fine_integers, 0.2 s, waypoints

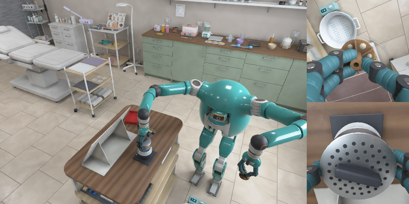R 610 -317 943, 1 0 -100, 99 13 1, 85, tips 0 -52 146, 12 50 147, -12 51 147. L 518 299 999, -1 0 -100, 29 96 -1, 4, tips 0 12 145, 12 -9 147, -12 -9 146. Base. Camera 1335 283 1929, -66 -48 -58, -58 81 -1
61020,-31666,94332,20611,23608,117,8544,0,-5205,14611,1151,5018,14714,-1152,5081,14692,51806,29850,99933,-4577,-31007,73,355,0,1171,14519,1151,-905,14679,-1152,-882,14617,0,0,0

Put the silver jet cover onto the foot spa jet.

61014,-31609,93286,20610,23599,121,7053,0,-2887,14441,1151,3187,14621,-1152,3143,14599,51800,29851,99940,-4576,-31006,71,0,0,-16,14019,1151,173,14205,-1152,-2,14228,-1,-4,-4
